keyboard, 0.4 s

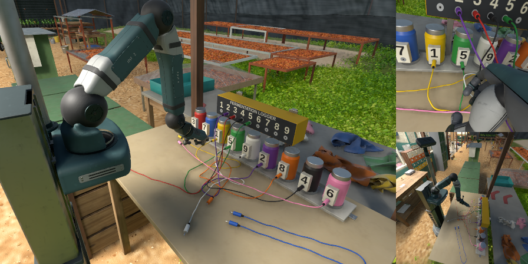R -14 561 967, -18 88 45, 97 9 21, 21, tips 17 22 106, 17 72 108, 6 44 74. Base. Camera 1540, 0 46 89, 100 0 0

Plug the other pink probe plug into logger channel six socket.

> a41 f34 w97 i1 q14 l4 x1
